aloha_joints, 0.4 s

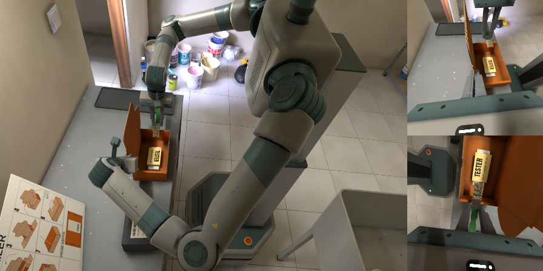R joints 58 30 -87 117 60 -92 -4, 455 -91 110, 0 -1 -100, 100 1 0, 25. L joints 37 43 -50 99 93 -68 -53, 540 133 148, -7 -71 -70, -99 0 11, 2. Torso joints 869. Base. Camera 363 722 1012, -10 -64 -76, -99 1 12
[0.644, 0.758, -0.876, 1.725, 1.625, -1.189, -0.929, 0.02, 1.014, 0.515, -1.512, 2.038, 1.039, -1.600, -0.075, 0.19, 0.869, 0.000, 0.000, 0.000]

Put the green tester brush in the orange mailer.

[0.642, 0.758, -0.876, 1.724, 1.624, -1.189, -0.932, 0.00, 1.055, 0.237, -1.585, 1.845, 1.049, -1.581, -0.354, 0.09, 0.869, 0.000, 0.000, 0.000]
